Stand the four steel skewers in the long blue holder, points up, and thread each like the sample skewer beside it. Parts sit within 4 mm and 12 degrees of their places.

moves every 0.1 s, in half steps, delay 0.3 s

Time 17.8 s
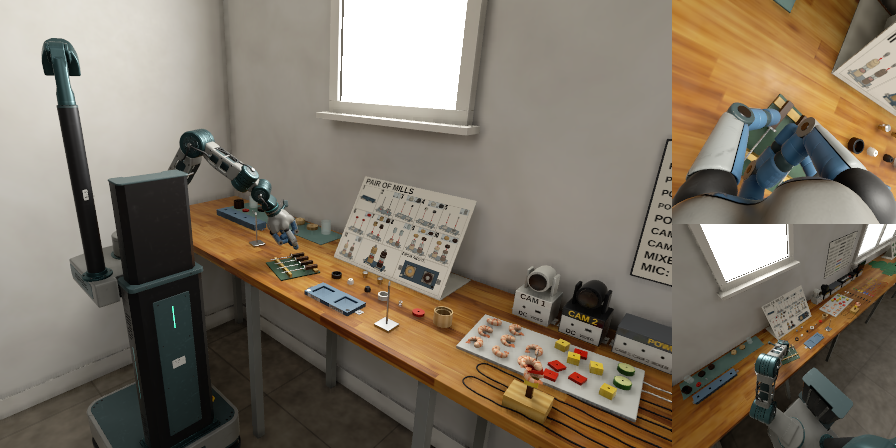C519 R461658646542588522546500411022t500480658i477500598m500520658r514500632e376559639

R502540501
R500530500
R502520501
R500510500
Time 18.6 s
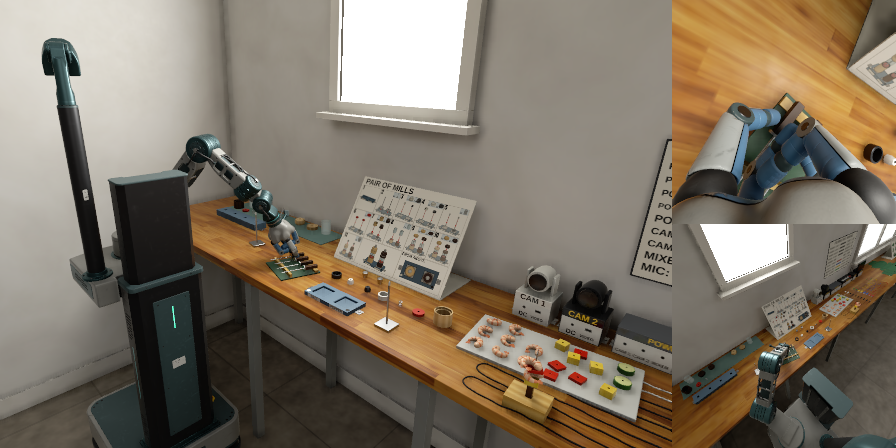C519 R462669646542588522546500411022t500480658i477500598m500520658r514500632e382564638

hold
Rt500506500m500493500
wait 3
Rt500502500m500497499
Rt500503499m500496498
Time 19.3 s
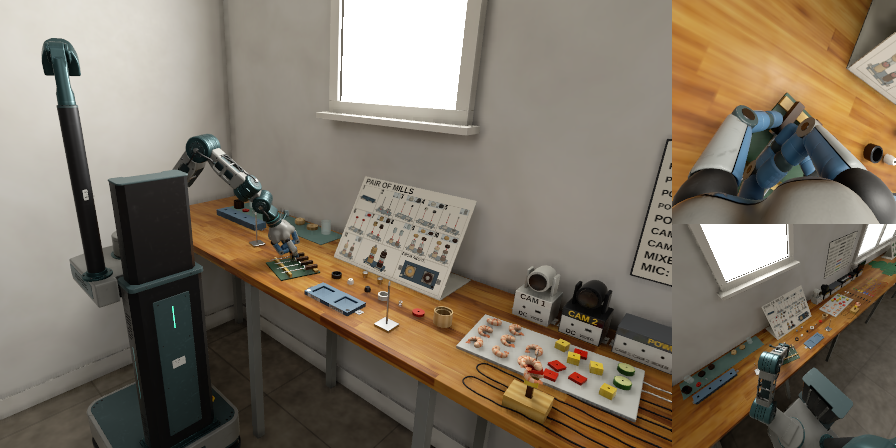C519 R462669646542588522546500411011t500485658i477500598m500515658r514500632e382564638

Rt500504499m500495497
Rt500505498m500494496
Rm500494496
Rt500505497m500493496
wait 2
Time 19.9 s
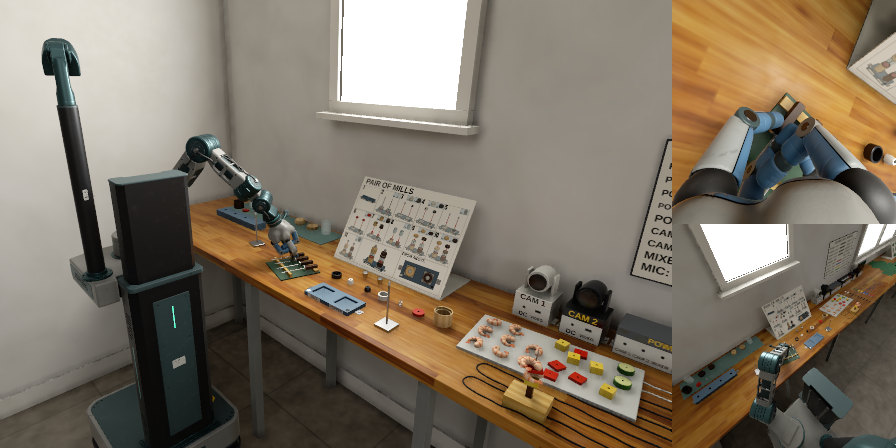C519 R462669646542588522546500411009t500486658i477500598m500515657r514500632e382564638

R500476500
R500450500
R500420500
R499402504
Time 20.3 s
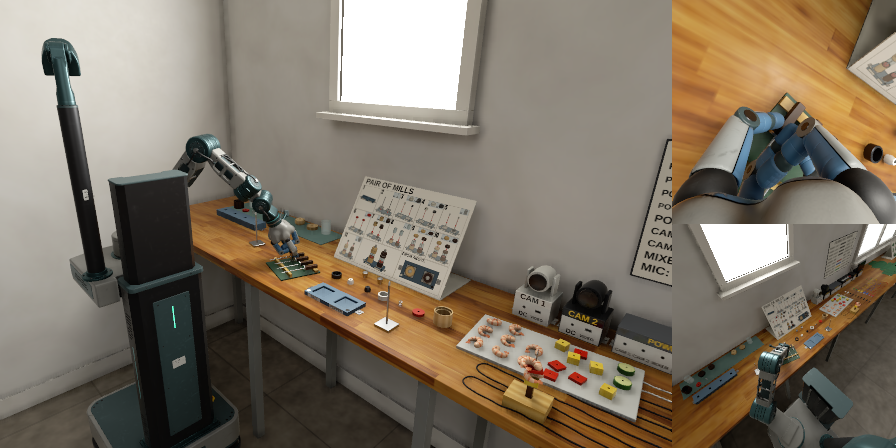C519 R462668646541588522546500411009t500487657i477500598m500515657r514500632e381563638

R491394514499490504500
R480402529495480509500
R465430550491464514500
R451456570486452519500
